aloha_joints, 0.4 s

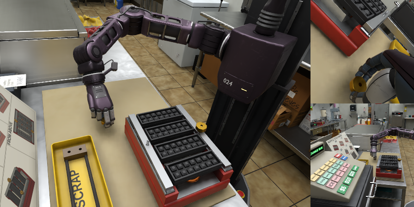R joints 102 55 -110 85 129 -57 -58, 521 -210 38, 0 0 -100, 27 96 0, 22, tips 12 21 104, 20 56 105, 6 56 105, -9 34 51, -18 33 46. Torso joints 537. Base. Camera 797 207 484, -62 -51 -60, -70 71 11
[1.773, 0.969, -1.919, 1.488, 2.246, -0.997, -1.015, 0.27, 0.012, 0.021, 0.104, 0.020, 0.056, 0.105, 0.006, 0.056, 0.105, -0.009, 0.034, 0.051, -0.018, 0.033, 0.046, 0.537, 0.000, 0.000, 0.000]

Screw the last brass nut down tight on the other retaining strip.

[1.786, 0.968, -1.911, 1.487, 2.246, -1.015, -1.003, 0.09, 0.014, 0.036, 0.100, 0.019, 0.048, 0.103, 0.005, 0.049, 0.103, -0.008, 0.035, 0.047, -0.017, 0.034, 0.044, 0.537, 0.000, 0.000, 0.000]
